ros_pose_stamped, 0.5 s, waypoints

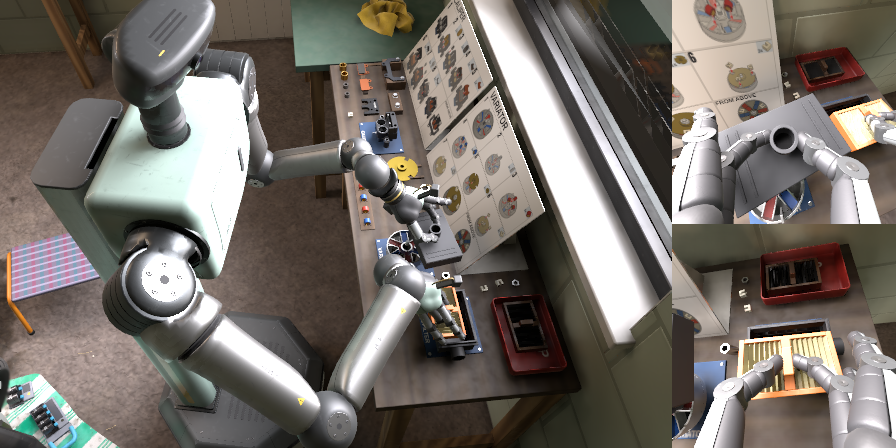R 571 9 112, 57 16 -80, 20 -98 -6, 6, tips 0 -8 144, 23 78 145, 0 15 146, -23 78 145. L 538 181 163, 69 -10 -72, -14 -99 0, 22, tips 0 21 144, 23 -84 143, 0 -19 146, -23 -84 143. Base. Camera 386 -577 1231, -7 57 -82, 99 11 0
right_pose: {position: {x: 0.5708, y: 0.0093, z: 0.1121}, orientation: {x: -0.946, y: -0.084, z: -0.307, w: 0.060}}
right_gripper: {position: 0.0056}
right_thumb: {thumb_x: 0.0000, thumb_y: -0.0083, thumb_z: 0.1440}
right_index: {index_x: 0.0230, index_y: 0.0778, index_z: 0.1453}
right_middle: {middle_x: 0.0000, middle_y: 0.0151, middle_z: 0.1460}
right_ring: {ring_x: -0.0230, ring_y: 0.0779, ring_z: 0.1453}
left_pose: {position: {x: 0.5384, y: 0.1805, z: 0.1631}, orientation: {x: 0.924, y: -0.066, z: 0.375, w: 0.025}}
left_gripper: {position: 0.0218}
left_thumb: {thumb_x: 0.0000, thumb_y: 0.0205, thumb_z: 0.1438}
left_index: {index_x: 0.0230, index_y: -0.0841, index_z: 0.1430}
left_middle: {middle_x: 0.0000, middle_y: -0.0190, middle_z: 0.1456}
left_ring: {ring_x: -0.0230, ring_y: -0.0844, ring_z: 0.1429}
base: {forward: 0.0000, left: 0.0000, turn_left: 0.000}

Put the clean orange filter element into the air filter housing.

right_pose: {position: {x: 0.5961, y: 0.0134, z: 0.0973}, orientation: {x: -0.945, y: -0.071, z: -0.317, w: 0.051}}
right_gripper: {position: 0.0000}
right_thumb: {thumb_x: 0.0000, thumb_y: 0.0092, thumb_z: 0.1344}
right_index: {index_x: 0.0230, index_y: 0.0777, index_z: 0.1454}
right_middle: {middle_x: 0.0000, middle_y: -0.0149, middle_z: 0.1300}
right_ring: {ring_x: -0.0230, ring_y: 0.0777, ring_z: 0.1454}
left_pose: {position: {x: 0.5387, y: 0.1809, z: 0.1630}, orientation: {x: 0.924, y: -0.066, z: 0.375, w: 0.025}}
left_gripper: {position: 0.0074}
left_thumb: {thumb_x: 0.0000, thumb_y: -0.0155, thumb_z: 0.1238}
left_index: {index_x: 0.0230, index_y: -0.0885, index_z: 0.1400}
left_middle: {middle_x: 0.0000, middle_y: 0.0330, middle_z: 0.1046}
left_ring: {ring_x: -0.0230, ring_y: -0.0885, ring_z: 0.1400}
